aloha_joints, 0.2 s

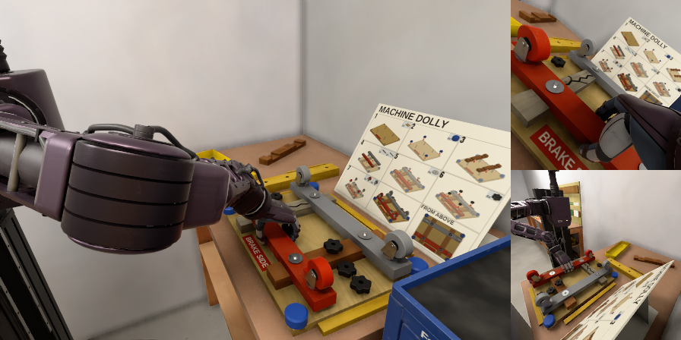R joints 91 57 -118 117 38 -44 79, 487 -163 43, -1 12 -99, 99 16 1, 41, tips 13 13 105, 18 67 106, 4 65 105, -11 63 102, -23 63 92. Torso joints 649. Base. Camera 286 -645 435, 30 86 -41, 93 -36 -7
[1.594, 0.990, -2.062, 2.042, 0.668, -0.762, 1.382, 0.50, 0.013, 0.013, 0.105, 0.018, 0.067, 0.106, 0.004, 0.065, 0.105, -0.011, 0.063, 0.102, -0.023, 0.063, 0.092, 0.649, 0.000, 0.000, 0.000]

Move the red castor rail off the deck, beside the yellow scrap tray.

[1.593, 0.991, -2.063, 2.044, 0.668, -0.762, 1.383, 0.10, 0.015, 0.040, 0.097, 0.018, 0.052, 0.102, 0.004, 0.057, 0.103, -0.011, 0.059, 0.101, -0.023, 0.063, 0.092, 0.649, 0.000, 0.000, 0.000]
